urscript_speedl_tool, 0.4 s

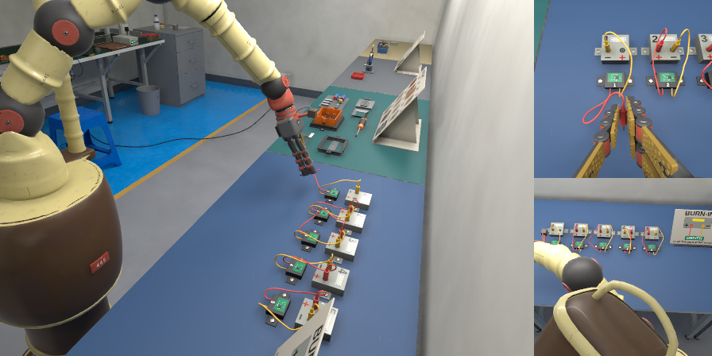R 158 543 1014, 44 88 -17, -34 -1 -94, 11. Base. Camera 639, 2 50 87, 100 -5 0

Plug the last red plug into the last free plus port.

speedl(in_tool([0.115, 0.009, 0.010, -0.01, 0.71, 0.01]), a=5)
rq_move(255)
set_base([0.000, 0.000, 0.000])
